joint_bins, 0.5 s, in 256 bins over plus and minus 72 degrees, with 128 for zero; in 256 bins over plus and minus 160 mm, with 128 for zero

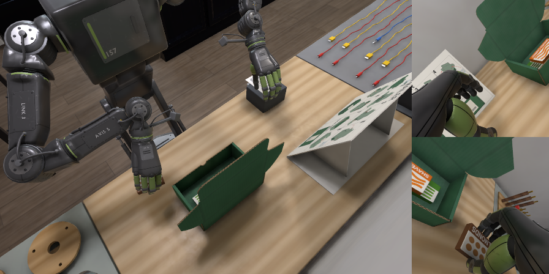R joints 57 33 -83 122 25 -115 85, 399 -154 127, -9 -30 -95, 97 -25 -1, 47, tips 15 16 124, 21 77 125, 4 78 125, -13 74 122, -28 74 109. L joints 7 98 -38 133 13 -22 75, 390 307 182, 26 -10 -96, -91 32 -28, 68, tips 15 -5 124, 21 -88 126, 4 -88 125, -12 -89 122, -27 -90 109. Torso joints 452. Base. Camera 819 -171 807, -52 28 -81, 60 80 -10

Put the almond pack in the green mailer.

138 100 126 96 131 140 116 85 128 128 128 128 128 128 128 128 128 128 128 128 128 128 128 128 128 128 128 128 128 128 181 128 128 128 128 128 128 128 128 128 128 128 128 128 128 128 128 128 128 128
